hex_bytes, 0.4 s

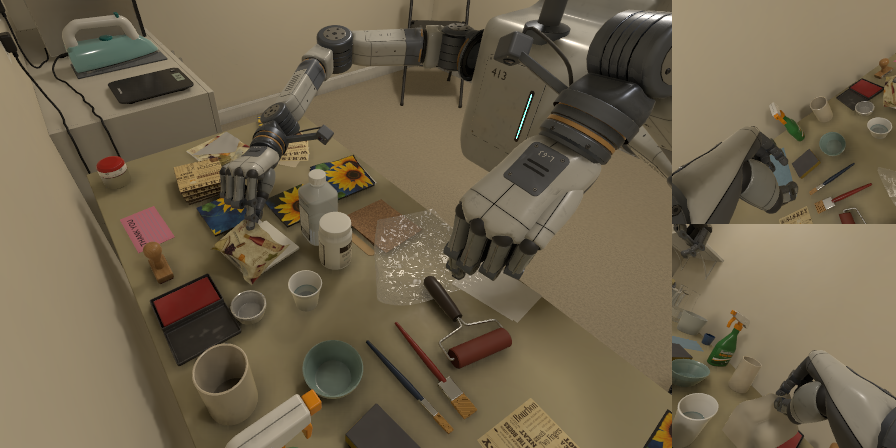R -143 455 494, -9 73 -68, -30 -67 -68, 0, tips 13 39 125, 17 51 125, 6 43 69, -10 41 62, -21 40 56. L 142 311 279, -2 100 4, 82 -1 57, 14, tips 15 -26 124, 15 -67 126, 6 -44 74, -10 -40 66, -21 -39 60. Camera 1335, 0 68 73, 100 0 0

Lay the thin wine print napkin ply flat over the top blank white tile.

7A6620781954722826FE9800800800800800800800800800800800800800800800800800800800800800D8D800800800800800800800800800800800800800800800
